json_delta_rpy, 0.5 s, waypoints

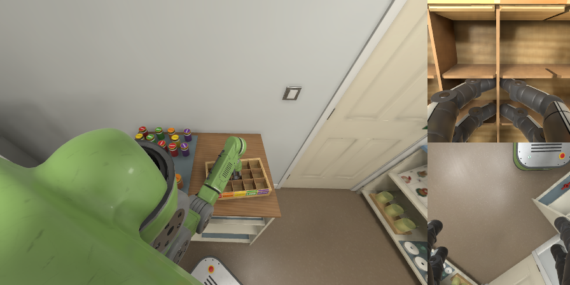R 379 -371 1065, 0 0 -100, 0 100 0, 126, tips 18 -74 147, 18 74 147, -18 74 147, -18 -74 147. L 483 282 917, 0 0 -100, -72 70 1, 1, tips 19 7 146, 18 -10 146, -18 -9 147, -18 8 146. Base. Head 42 47. Camera 91 52 1670, 51 46 -73, 67 -74 0

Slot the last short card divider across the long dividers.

{"right": {"position": {"x": 0.2, "y": 0.2, "z": 0.1}, "rotation": {"roll": 0.0, "pitch": -0.1, "yaw": 0.0}}, "left": {"position": {"x": -0.2, "y": 0.3, "z": -1.3}, "rotation": {"roll": -0.1, "pitch": 0.1, "yaw": 0.0}, "grip": 0.11, "thumb": {"thumb_x": 0.0, "thumb_y": 6.9, "thumb_z": -0.3}, "index": {"index_x": 0.0, "index_y": -4.7, "index_z": 0.8}, "middle": {"middle_x": 0.0, "middle_y": -6.1, "middle_z": -0.3}, "ring": {"ring_x": 0.0, "ring_y": 6.9, "ring_z": -0.2}}, "base": {"forward": -0.1, "left": 0.1, "turn_left": 0.0}, "head": {"pan": -0.1, "tilt": 0.0}}
